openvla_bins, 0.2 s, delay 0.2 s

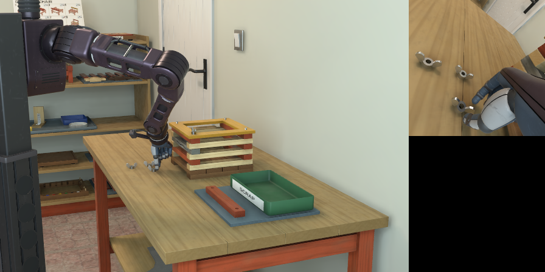R -159 101 1888, -2 97 25, 12 -25 96, 9, tips 12 24 105, 13 55 106, 6 37 62, -8 34 56, -18 33 50. Base. Camera 544, -1 -97 -23

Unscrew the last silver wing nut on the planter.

129 104 122 128 128 128 28 128 128 128 128 128 128 128 128 128 128 128 128 128 128 128 128 128 128
